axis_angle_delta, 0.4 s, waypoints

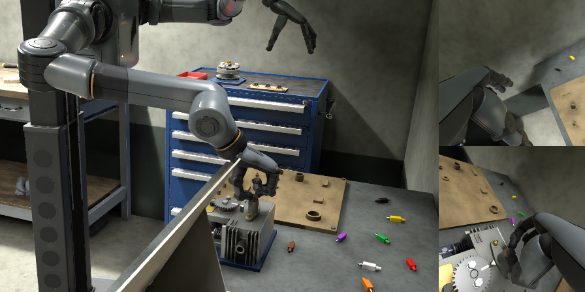R 533 -509 105, 3 3 -100, 92 38 4, 1, tips 17 34 107, 25 58 109, 6 44 70, -13 40 62. L 606 -12 363, 0 0 -100, -100 0 0, 96, tips 17 13 122, 29 -106 123, 6 -107 125, -18 -107 121. Base. Camera 523 -1417 522, -7 95 -32, 99 9 4

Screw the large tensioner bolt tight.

right position: 0.0 -0.2 -0.2; rotation: 0.00 -0.01 -1.00 6.8; gripper: 0.0; thumb: 0.4 2.1 -1.1; index: -0.1 -2.0 -1.3; middle: 0.0 0.0 -0.4; ring: 0.0 0.0 -0.4
left position: 0.0 0.0 0.0
base: 0.0 0.0 0.0
